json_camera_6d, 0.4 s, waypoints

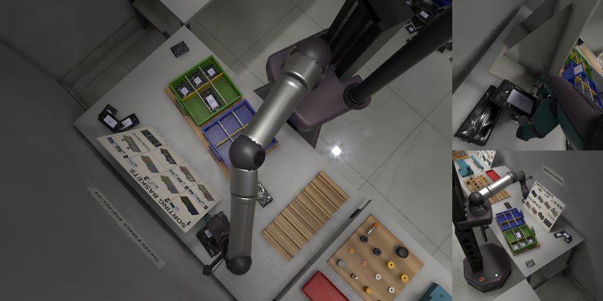R -37 291 1131, 0 16 99, -57 -81 14, 31, tips 16 15 109, 16 77 108, 7 45 63, -10 43 56, -22 41 52. Base. Camera 1972, 0 -16 -99
{"arm": {"position": [-0.037, 0.291, 1.131], "rotation": [-0.825, 0.558, -0.090, -0.566, -0.813, 0.136], "gripper": 0.031, "thumb": [0.016, 0.015, 0.109], "index": [0.016, 0.077, 0.108], "middle": [0.007, 0.045, 0.063], "ring": [-0.010, 0.043, 0.056], "little": [-0.022, 0.041, 0.052]}, "base": [0.000, 0.000, 0.000]}

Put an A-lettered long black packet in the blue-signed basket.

{"arm": {"position": [-0.015, 0.253, 1.062], "rotation": [-0.698, 0.715, -0.037, -0.716, -0.696, 0.050], "gripper": 0.016, "thumb": [0.016, 0.026, 0.106], "index": [0.017, 0.067, 0.105], "middle": [0.007, 0.045, 0.063], "ring": [-0.010, 0.043, 0.056], "little": [-0.022, 0.041, 0.052]}, "base": [0.000, 0.000, 0.000]}
